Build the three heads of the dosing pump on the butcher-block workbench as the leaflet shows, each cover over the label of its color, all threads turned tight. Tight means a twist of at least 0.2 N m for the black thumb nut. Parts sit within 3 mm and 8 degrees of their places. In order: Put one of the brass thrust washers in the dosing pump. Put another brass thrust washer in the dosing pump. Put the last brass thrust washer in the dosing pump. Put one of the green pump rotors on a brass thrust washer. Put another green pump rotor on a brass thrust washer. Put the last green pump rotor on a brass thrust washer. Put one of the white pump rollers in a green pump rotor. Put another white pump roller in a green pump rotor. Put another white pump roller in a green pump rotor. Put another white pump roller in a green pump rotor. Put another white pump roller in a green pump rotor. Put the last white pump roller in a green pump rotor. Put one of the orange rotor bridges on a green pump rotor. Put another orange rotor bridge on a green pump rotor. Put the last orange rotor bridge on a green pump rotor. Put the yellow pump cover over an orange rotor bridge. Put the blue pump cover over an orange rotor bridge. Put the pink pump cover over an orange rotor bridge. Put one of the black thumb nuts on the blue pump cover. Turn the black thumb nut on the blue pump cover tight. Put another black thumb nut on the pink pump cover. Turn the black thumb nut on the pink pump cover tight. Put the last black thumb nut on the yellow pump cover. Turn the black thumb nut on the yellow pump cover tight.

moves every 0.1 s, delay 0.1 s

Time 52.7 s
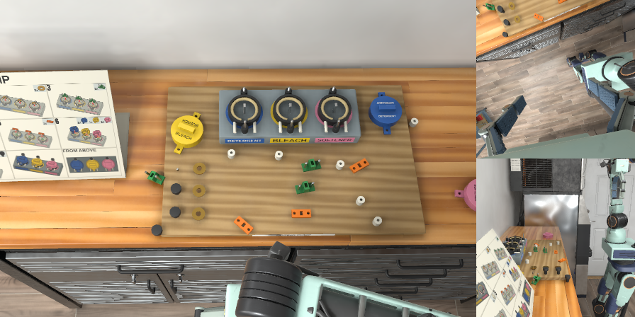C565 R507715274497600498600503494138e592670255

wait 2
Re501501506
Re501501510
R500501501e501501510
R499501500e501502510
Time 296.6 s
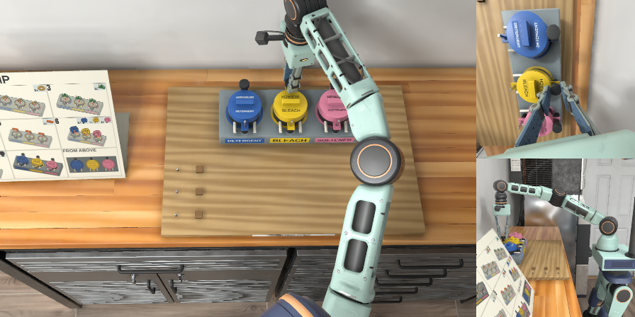C565 R537775429497600498487502599025e567720349

R501500500500556500500
R501500500500556500500
R501500500500555500500e498496499
R501500500499554500500
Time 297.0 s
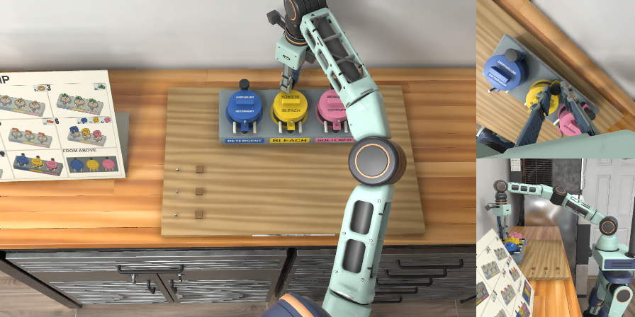C565 R537775429497600498565503576025e566718348

R502500500499554500500
R502500500500555500500
R502500500500555500500e499496499
R502500500499555500500
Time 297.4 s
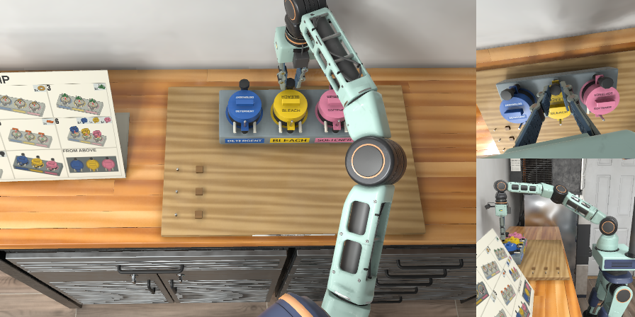C565 R537775429497600499600503503025e565716347

R502500500499556500500
R503500500500556499500
R503500500500556499500e497495497
R503500500500555499500
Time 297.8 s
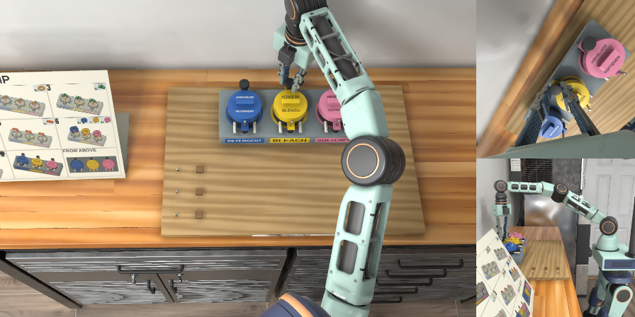C565 R537775429496600498569501428025e563714346

R503500499499555499500
R503500499499554499500
R504500499499555499500e495496499
R504500499499556499500e495497500
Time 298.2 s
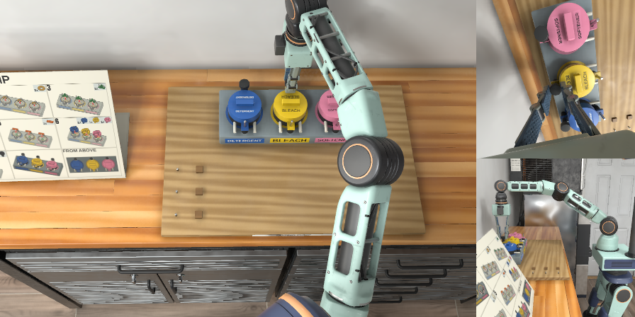C565 R537775429496600499492499400025e561711345

R504500499499555499500e494498500
R504500499498552499500e493499500
R504500499498538499500e494499501
R504500498499523499500e497499501
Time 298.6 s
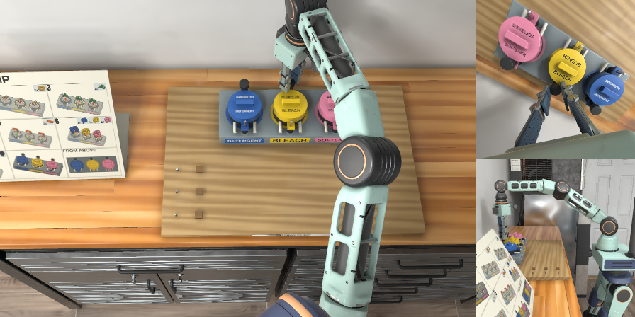C565 R536775429497600499424497435025e559709344

R504500498499516499500
R504500498499515499500
R504501498499515499500
R504501497498514499500
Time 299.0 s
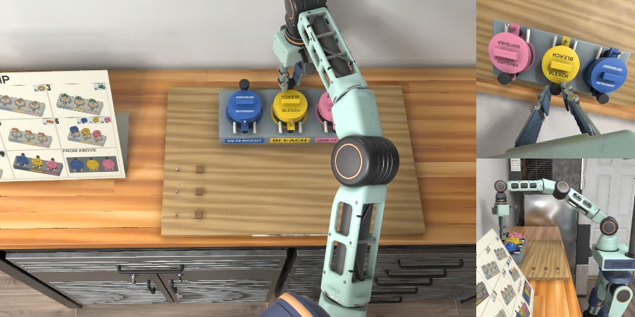C565 R536775429497600499410497456025e558709344

R505502497498514500500
R506500497499512500500
R506500497499507499500
hold
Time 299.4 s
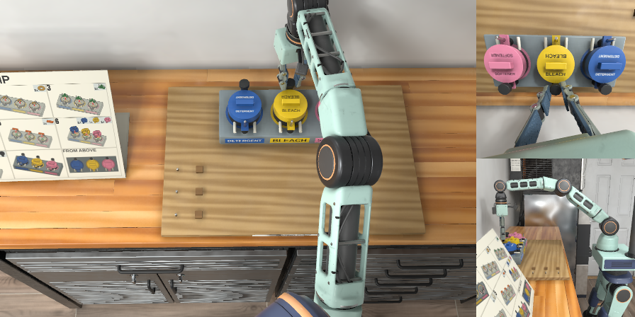C565 R536775430496600499404496473025e550705342

hold
R506500497499500499510
R506500497499498499500
R505500498499488499500
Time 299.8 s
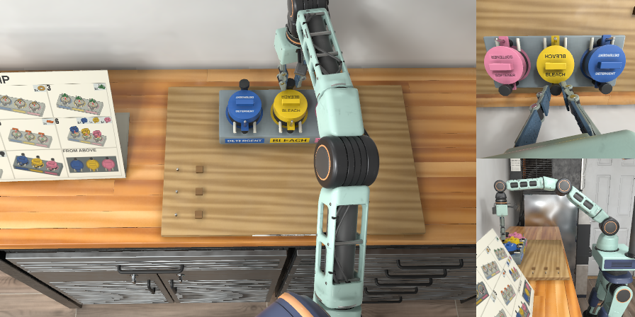C565 R537775429496600499403496474031e549705342

R501500500500477499500
R501500500500472499500
R501500500500470500500
R500500500500461501500
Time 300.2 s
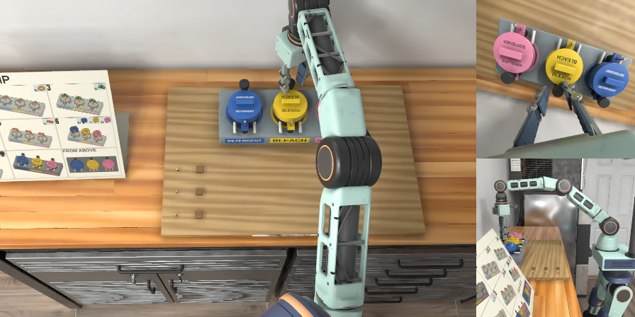C565 R538775429498600499418497443035e550705342

R499500500500451501500
R499500500500447500500
R499500500500445500500
R499501500500446501500
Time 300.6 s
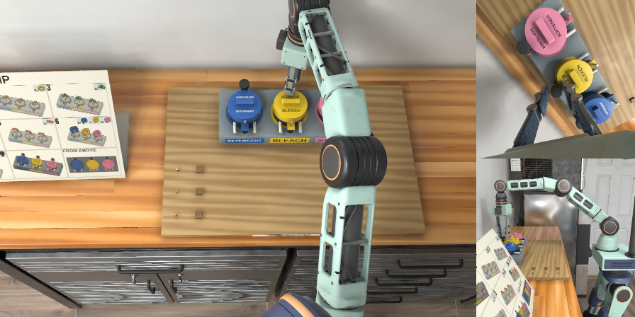C565 R538775429497600498477498403035e552706342

R500500500500445501500
R500500500500445501500
R499500500500445500500e509504502
R499500500500446500500
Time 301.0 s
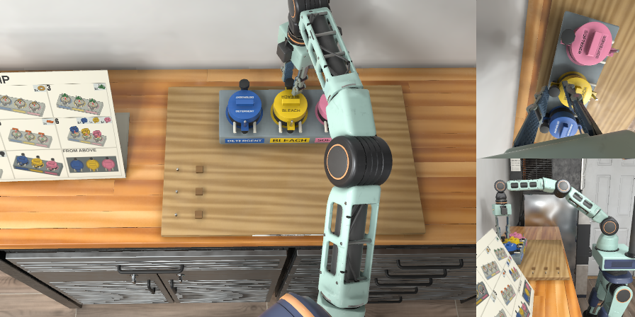C565 R538775429497600498557500418035e554707343

R499500500500446501500
R500500500500446501500
R500500500500446501500
R500500500500446500500
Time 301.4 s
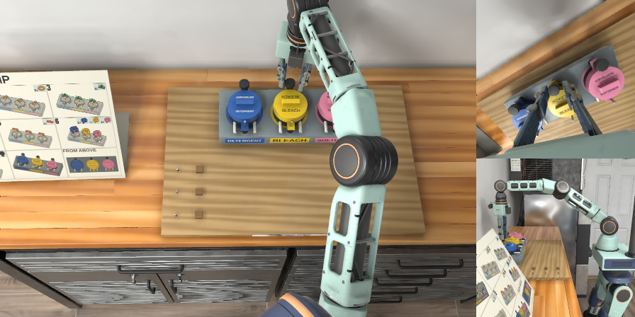C565 R537775429497600498599503486035e557709344

R500500500501445500500e508505502
R499500500500445501500
R500500500500446501500
R499501500500445500500
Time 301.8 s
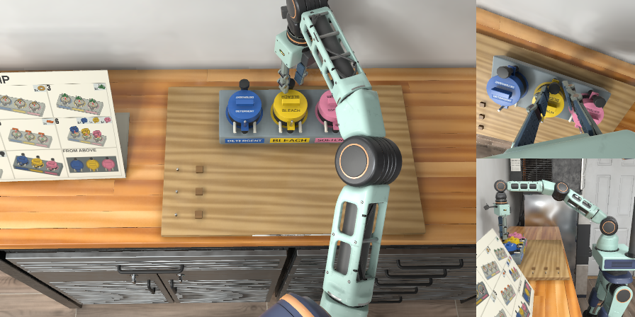C565 R537775429497600498577504564035e560711345

R499500500500446500500
R499500501500445500500
R500500500500445500500e507505502
R500500500500446501500
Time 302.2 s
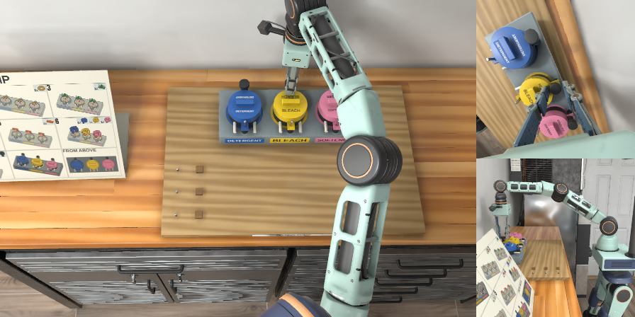C565 R537775429497600498504503600035e561713346

R500500500500446501500
R500500500500446500500
R500500500501450500500
R500500500500469500500
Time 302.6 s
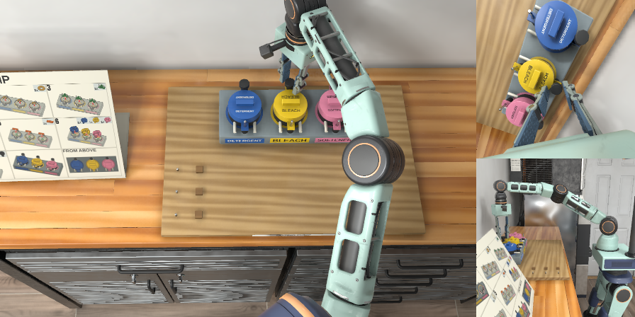C565 R537775429497600498430500571035e564715347

R500500500500489500500
hold
hold
R500499500500500500481
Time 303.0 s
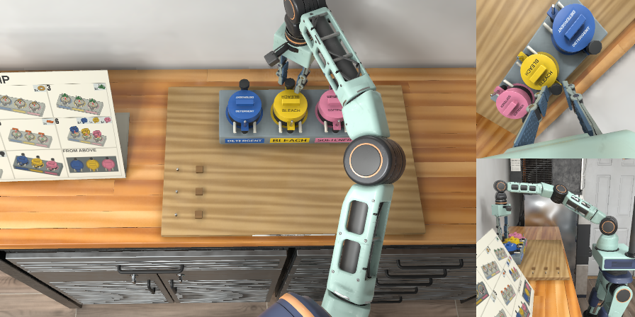C565 R537775429497600498418499557035e564715347

R500500500
hold
R502500499500504500500
R502500499500523500500e500500500
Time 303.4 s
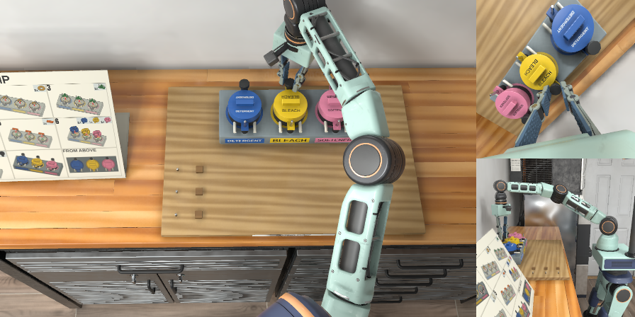C565 R537775429497600498418499557025e564715347

R502500499499544500500
R502500499499554500500
R502500499500555499500
R502500499500556499500e497495498
